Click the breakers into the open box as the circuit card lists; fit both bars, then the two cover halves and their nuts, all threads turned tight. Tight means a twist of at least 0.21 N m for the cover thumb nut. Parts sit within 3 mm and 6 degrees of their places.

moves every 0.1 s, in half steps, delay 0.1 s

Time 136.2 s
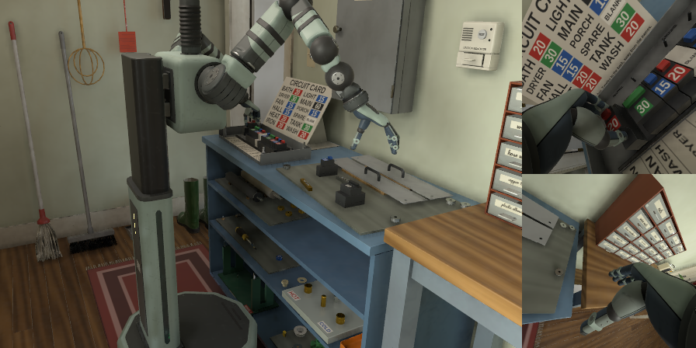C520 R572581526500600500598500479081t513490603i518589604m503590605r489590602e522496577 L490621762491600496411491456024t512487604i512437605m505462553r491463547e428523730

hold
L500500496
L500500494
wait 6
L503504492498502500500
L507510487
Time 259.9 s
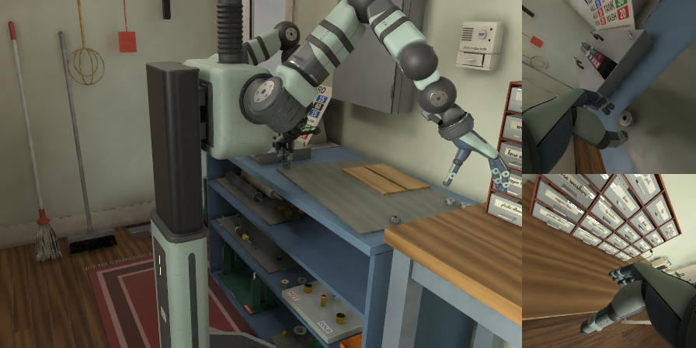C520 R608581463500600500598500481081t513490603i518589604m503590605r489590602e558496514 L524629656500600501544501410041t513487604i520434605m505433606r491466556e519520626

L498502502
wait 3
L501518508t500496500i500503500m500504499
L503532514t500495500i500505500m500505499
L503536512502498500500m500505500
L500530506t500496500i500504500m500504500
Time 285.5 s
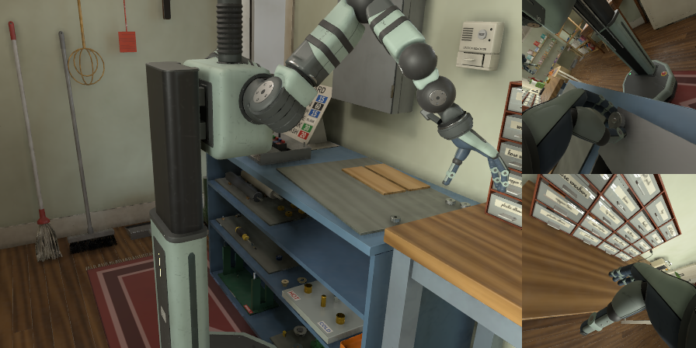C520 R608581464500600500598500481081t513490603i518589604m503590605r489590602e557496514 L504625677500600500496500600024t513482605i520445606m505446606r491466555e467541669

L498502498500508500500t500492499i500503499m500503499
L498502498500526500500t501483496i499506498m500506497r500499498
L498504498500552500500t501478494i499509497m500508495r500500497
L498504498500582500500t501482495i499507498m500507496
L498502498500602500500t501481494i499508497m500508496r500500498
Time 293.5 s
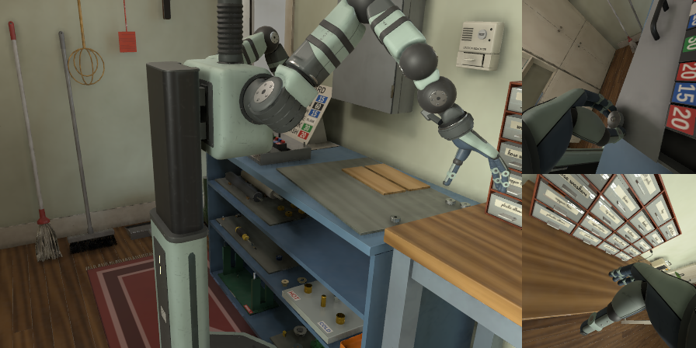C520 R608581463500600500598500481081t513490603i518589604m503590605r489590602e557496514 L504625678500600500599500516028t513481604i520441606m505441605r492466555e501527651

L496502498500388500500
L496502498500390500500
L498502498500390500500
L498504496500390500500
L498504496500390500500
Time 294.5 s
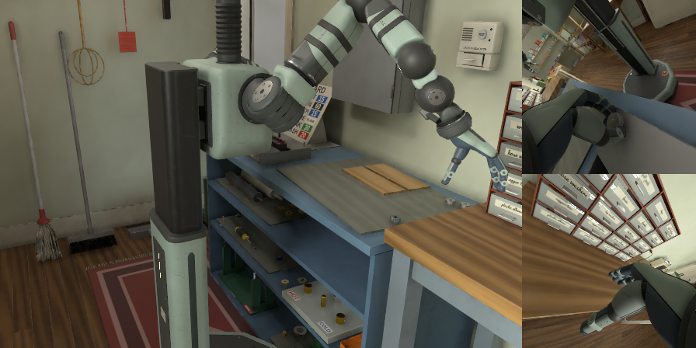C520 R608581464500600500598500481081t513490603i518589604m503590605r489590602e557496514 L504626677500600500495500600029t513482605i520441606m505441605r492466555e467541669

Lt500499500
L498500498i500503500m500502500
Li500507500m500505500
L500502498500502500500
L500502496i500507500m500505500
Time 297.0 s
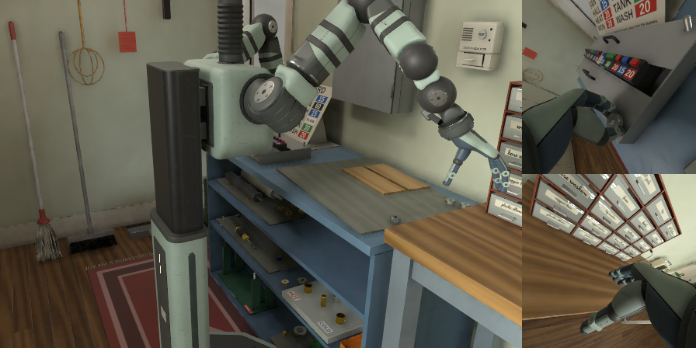C520 R608581463500600500598500481081t513490603i518589604m503590605r489590602e557496514 L504625679499600500514500401018t511479604i521450605m506446605r491464547e498513646

L491502493500580498500e449472516
L492502495498570498500e432478525
L492502497498566498500i496517493e403484540
L492502497500566498500e393494542
L492502497500568500500e400500534
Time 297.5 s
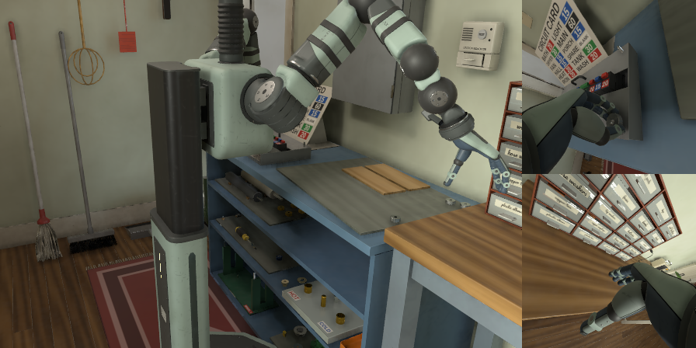C520 R608581463500600500598500481081t513490603i518589604m503590605r489590602e557496514 L504626678500600500453500412017t514478604i521449606m502447605r491464547e484510652

L494502498500574500500
L494502498498584498500
L496502500498592498500
L496502500500602498500t499469486i496518492
L496502502500600498500
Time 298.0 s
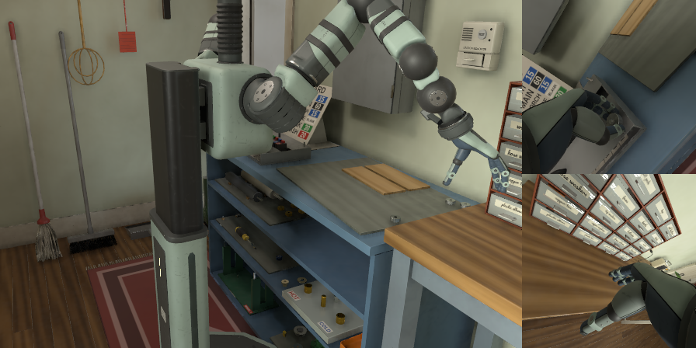C520 R608581463500600500598500481081t513490603i518589604m503590605r489590602e557496514 L503626677500600500402500482017t514478604i522450606m501447605r491464547e464515661

L498502502500584498500
L498502502500570498500t499468485i493515493
L500502504500564498500i493512494m503521489
L500502504500564500500
L502500506500564500500t498470486i496516493
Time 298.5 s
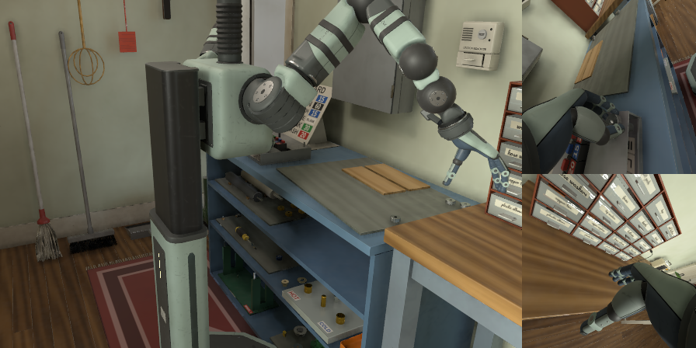C520 R608581463500600500598500481081t513490603i518589604m503590605r489590602e558496514 L502626677500600500414500550016t514477604i520450605m501446606r491464547e469521663

L504502506500562498500
L504502504500562498500
L504500504500564498500
L504500504500564498500t497469486i498519492
L506500504500564498500
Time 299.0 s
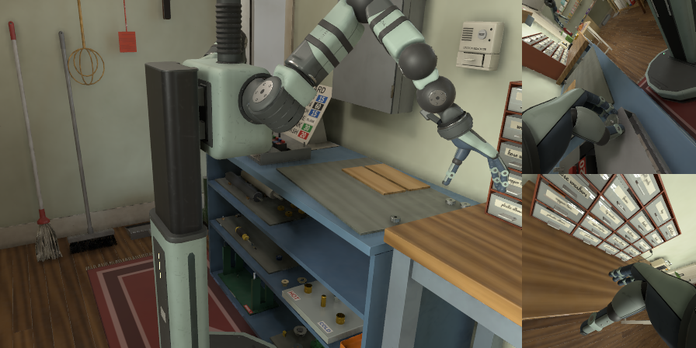C520 R607580464500600500598500481081t513490603i518589604m503590605r489590602e558496514 L502626677500600500458500591017t514477604i519449605m502446606r491464547e478528664

L506500502502562498500
L506500502502564498500
L508500499500564498500i497517493
L508500499500564498500
L508500497500564498500
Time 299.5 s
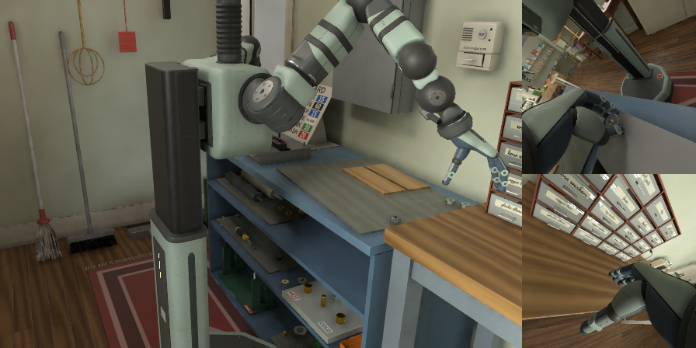C520 R607580464500600500598500481081t513490603i518589604m503590605r489590602e558496514 L502625678499600500511500599017t513478604i522451605m503446606r491464547e488532662

L508500497502564498500
L506500496502566496500i494513494m501522488
L506500496500554498500
L508500493500528498500
L508500493500508498500m499521489
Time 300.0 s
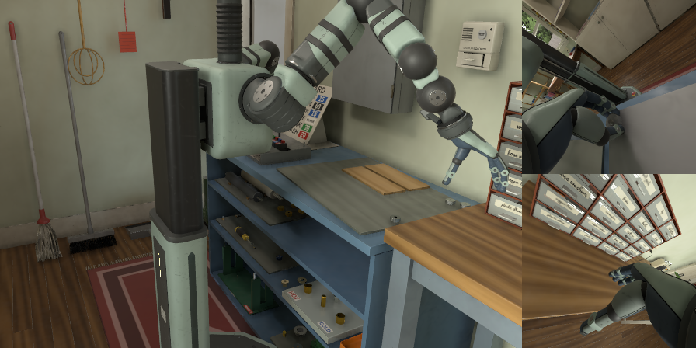C520 R608580464500600500598500481081t513490603i518589604m503590605r489590602e558496514 L502625679499600500561500579017t513478604i522451605m505446606r491464547e504536653

Li495516493
hold
L500500498500500500500
hold
hold
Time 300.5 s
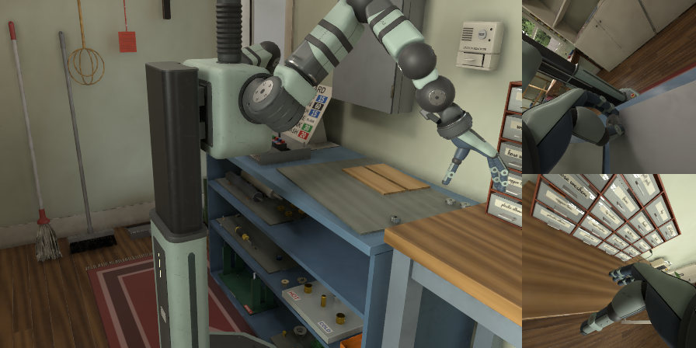C520 R607580464500600500598500481081t513490603i518589604m503590605r489590602e557496514 L502625679498600500562501579017t511478604i520452605m507446606r491464547e505536652

hold
Lt501469486i498513494
hold
L507500491t501480493i498507497m497513494
L509500489500498496500t500497499i499500500m499503499
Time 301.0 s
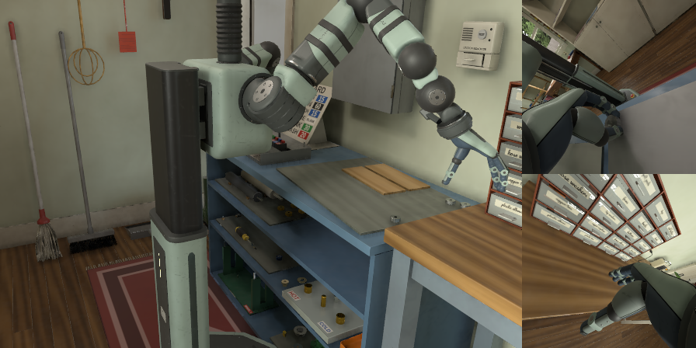C520 R607580464500600500598500481081t513490603i518589604m503590605r489590602e557496514 L502625679498600500562501579015t510478604i521455604m508445606r491464547e505537652

L511500489500488496500t500501500i499498501m500501500
L511500489500468498500i499499500m501500500
L511500489500444498500t499500500i499499500
L509502491500416498500t499500500i498500499m500500499
L506502496500396498500t499503500i499499499m500497499
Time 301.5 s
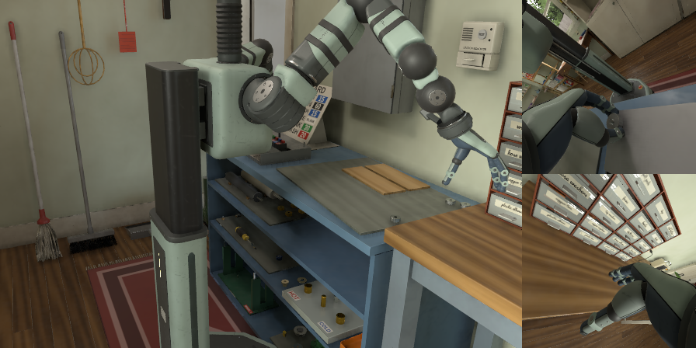C520 R607580464500600500598500481081t513490603i518589604m503590605r489590602e557496514 L502625678499600501535500594023t511481604i521448606m508443606r491464547e499535656

L504502498500388498500t501504500i499494499m499495499r500501503
L504500498498406498500t502503500i499493499m498496499r500502505
L502500498498448500500t502500500i498493499m497499500r500502506
Lt501497500i499497500m498501500r500501505
Lt501497500r500500504
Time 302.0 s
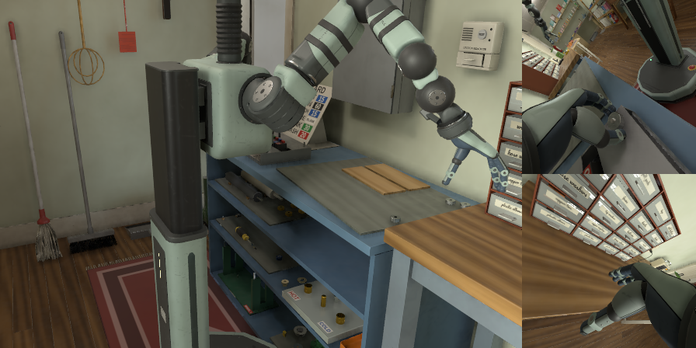C520 R607580463500600500598500480081t513490603i518589604m503590605r489590602e558496514 L503625678500600500463500593031t512483604i519439605m506439605r492466553e480529664

L500502496i501501501
Lt501498500m500502500
Lt501500500i501504500m500505500
L498500498i500505500
Li500505500m500505500
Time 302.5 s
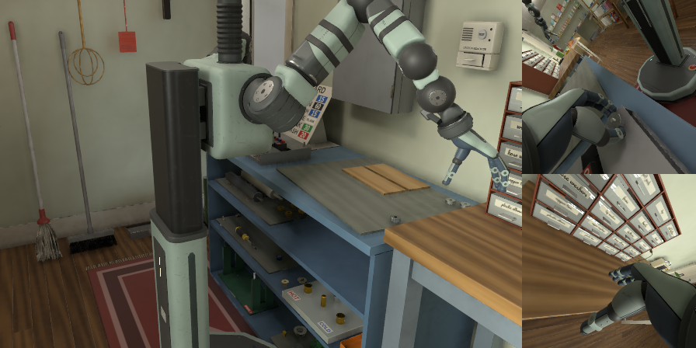C520 R608580464500600500598500481081t513490603i518589604m503590605r489590602e557496514 L503625678500600500463500593026t512482604i520443605m506444605r492466555e480529663

Li500505500m500505500
Li500505500m500505500
Lt500497499i500502499m500502499
Lt501482496i498508498m499507497r500500499
Lt503469489i498513494m499513493r500500497
Lt504465485i497517493m499516491
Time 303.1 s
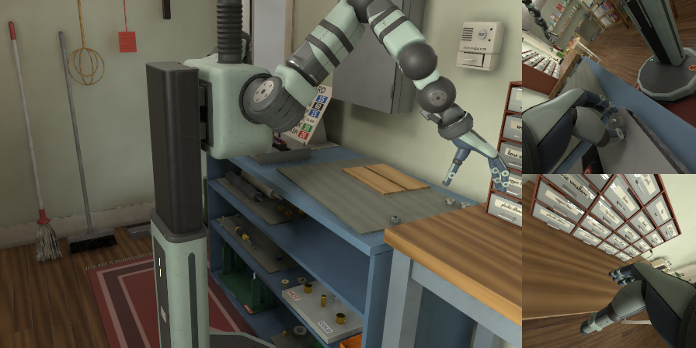C520 R608581463500600500598500481081t513490603i518589604m503590605r489590602e557496514 L503625678500600500463500593022t512481604i520446605m506447605r492466555e480529663

Lt505467486
Lt505466485i497518493m499518491r500500498
Lr500500498
Lr500500498
hold
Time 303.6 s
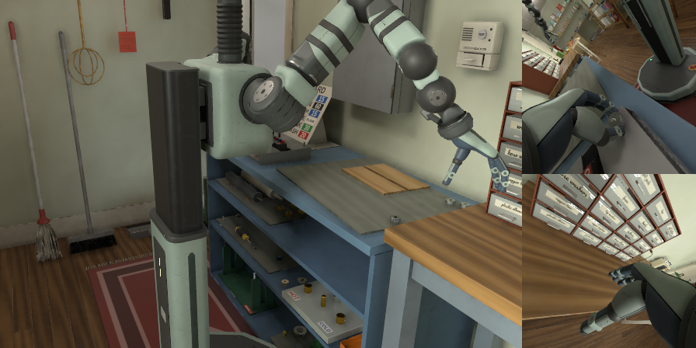C520 R608581464500600500598500481081t513490603i518589604m503590605r489590602e557496514 L503625678500600500463500593020t513480604i521448605m509447605r492466551e480529663

Lr500500498
L496502498500502500500
hold
Lt505465484i495517493r500499498
hold
hold
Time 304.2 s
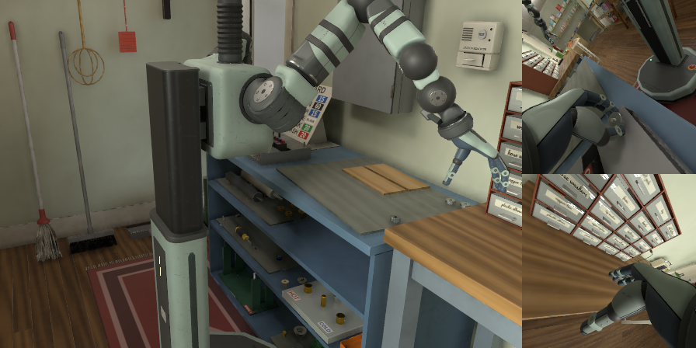C520 R608581463500600500598500481081t513490603i518589604m503590605r489590602e557496514 L503625678500600500463500593019t513479604i521448605m509447605r492466549e480529663

hold
L496502498500506500500r500499499
L496502498500518500500
L496502498500526500500
L496502498500530500500
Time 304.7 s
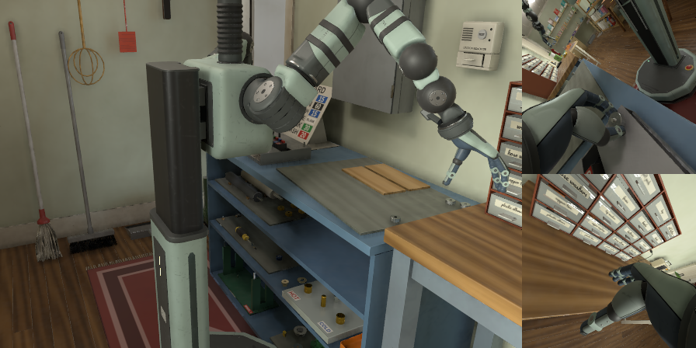C520 R608581464500600500598500481081t513490603i518589604m503590605r489590602e557496514 L504625678500600500472500596020t515480604i519447605m508448605r492464547e483530663

L494500498500532500500
L494502498500534500500
L494502498500534500500
L494500498500534500500t498465485m497515493
L492500501500534500500
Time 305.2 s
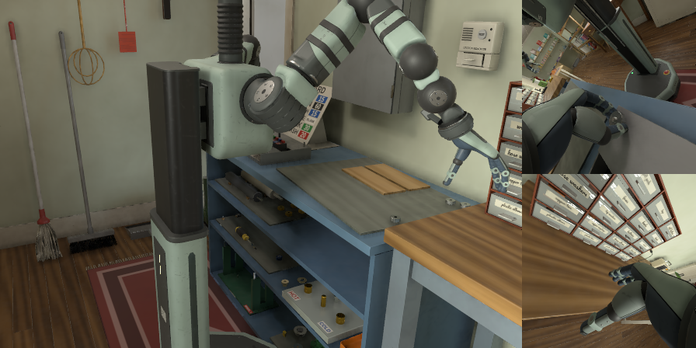C520 R608581463500600500598500481081t513490603i518589604m503590605r489590602e557496514 L504625678500600500498500600019t520480604i519447605m507449604r492464546e488532662

L492502501500534500500t494465485
L494502500500530500500
L494500500500522500500
L494500500500516500500t492466484m498513493
L492502501500514500500
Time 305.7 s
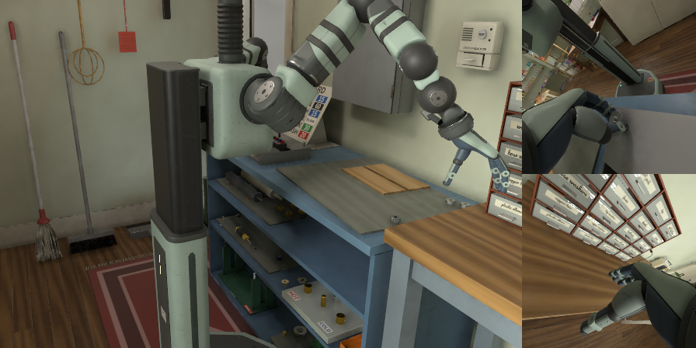C520 R608581463500600500598500481081t513490603i518589604m503590605r489590602e557496514 L504625678501600500525500597018t522478604i518446605m506450605r492464546e494534659

L494502500500514500500t490467484
L496500500500512500500
L496500498500516500500t489468485i499520492m502512494
L496500498500524500500
L496500498500528500500t488468485
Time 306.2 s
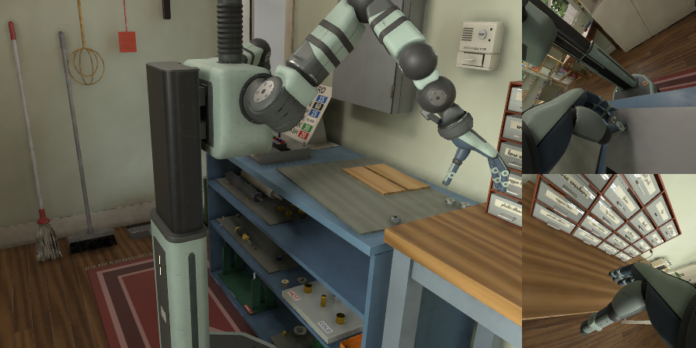C520 R608581464500600500598500481081t513490603i518589604m503590605r489590602e557496514 L503625678500600500538500592017t520477604i518445605m503450605r492464546e498535657

L496500498500522500500
L498502498500494500500t486468484i499520492
hold
hold
Li497517493
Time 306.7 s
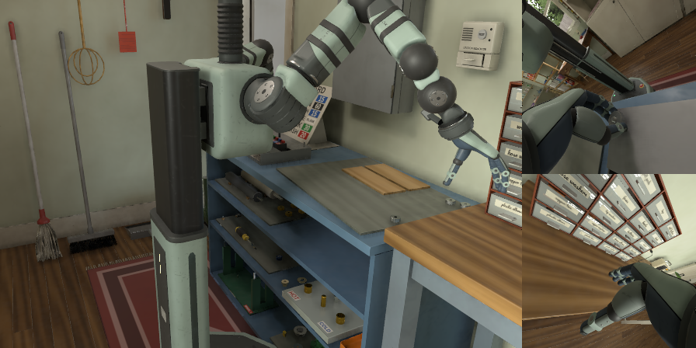C520 R608581464500600500598500481081t513490603i518589604m503590605r489590602e557496514 L504625678500600500542500591018t518478604i521446605m504450605r492464546e498535657

hold
Lt492477492i498511497m500509496
L498500498t498494499i500503499m500502499
Lt513507503i501500500m500498501
Li500499500m500496501
